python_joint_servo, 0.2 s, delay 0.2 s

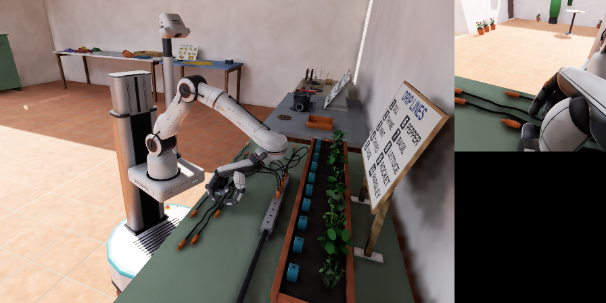R joints -10 29 88 -77 126 139, 559 -92 825, 13 -50 -85, -93 -35 6, 5, tips 24 47 155, 25 86 157, 9 62 106, -14 57 94, -31 56 85. Torso joints 306. Base. Camera 1108 -687 1420, -60 68 -43, 74 67 3
arm.servo_j([-0.170, 0.513, 1.540, -1.345, 2.200, 2.434])
arm.gripper.move(0.005)
arm.move_thumb(0.024, 0.047, 0.155)
arm.move_index(0.025, 0.086, 0.157)
arm.move_middle(0.009, 0.062, 0.106)
arm.move_ring(-0.014, 0.057, 0.094)
arm.move_little(-0.031, 0.056, 0.085)
torso.move(0.306)
base.move(0.000, 0.000, 0.000)

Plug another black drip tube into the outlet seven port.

arm.servo_j([-0.169, 0.515, 1.543, -1.338, 2.193, 2.440])
arm.move_little(-0.030, 0.056, 0.085)
